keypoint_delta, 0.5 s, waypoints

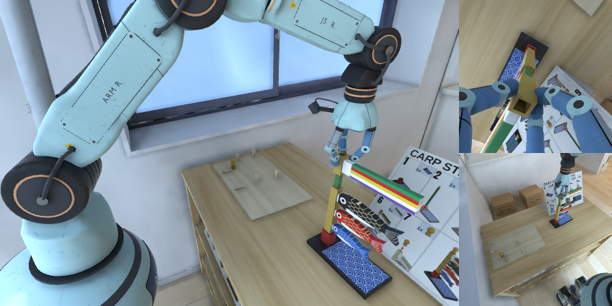R 261 309 519, -2 100 5, 90 0 44, 10, tips 0 -28 146, 5 2 146, -5 2 146. Base. Camera 606, -3 47 88, 100 7 0

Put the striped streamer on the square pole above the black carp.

R500536501487499493513499506t500525488i470483472m531483472 B500500500
